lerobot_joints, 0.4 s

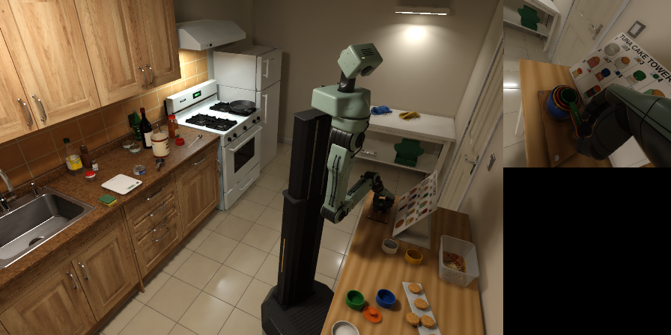R joints -101 -6 111 -18 -73 30, 41 452 948, 0 -1 -100, 33 94 -1, 39, tips 20 27 149, 31 85 150, 8 85 150, -13 48 80. Torso joints 821. Base. Camera 883 -957 2085, -73 44 -52, 51 86 1
{"j1.pos": -100.5, "j2.pos": -5.6, "j3.pos": 110.7, "j4.pos": -18.1, "j5.pos": -73.2, "j6.pos": 29.8, "grip.pos": 34, "thumb_x.pos": 19.6, "thumb_y.pos": 27.2, "thumb_z.pos": 148.7, "index_x.pos": 30.7, "index_y.pos": 85.2, "index_z.pos": 149.7, "middle_x.pos": 8.4, "middle_y.pos": 84.9, "middle_z.pos": 150.0, "ring_x.pos": -13.4, "ring_y.pos": 48.2, "ring_z.pos": 79.6, "t1.pos": 821.2, "forward.pos": 0.0, "left.pos": 0.0, "turn_left.pos": 0.0}

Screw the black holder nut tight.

{"j1.pos": -90.7, "j2.pos": -6.5, "j3.pos": 111.4, "j4.pos": 4.1, "j5.pos": -68.0, "j6.pos": -6.3, "grip.pos": 34, "thumb_x.pos": 19.5, "thumb_y.pos": 27.4, "thumb_z.pos": 148.7, "index_x.pos": 31.2, "index_y.pos": 85.8, "index_z.pos": 149.7, "middle_x.pos": 8.4, "middle_y.pos": 85.0, "middle_z.pos": 150.0, "ring_x.pos": -13.5, "ring_y.pos": 48.2, "ring_z.pos": 79.7, "t1.pos": 821.2, "forward.pos": 0.0, "left.pos": 0.0, "turn_left.pos": 0.0}
